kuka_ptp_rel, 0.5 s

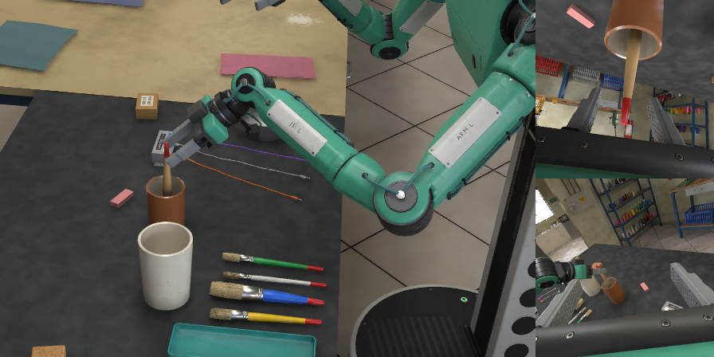R joints 15 29 -4 127 -124 52 3, 596 -197 1215, 77 62 -14, 59 -78 -23, 110. L joints 48 26 -51 93 12 -75 54, 761 158 1056, 77 6 -64, -8 100 0, 58. Torso joints 777. Camera 776 1639 2038, -11 -81 -58, -99 11 5

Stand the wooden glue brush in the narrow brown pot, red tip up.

L: PTP_REL {A1 -0.09, A2 1.39, A3 1.05, A4 7.03, A5 0.83, A6 -5.94, A7 0.43}
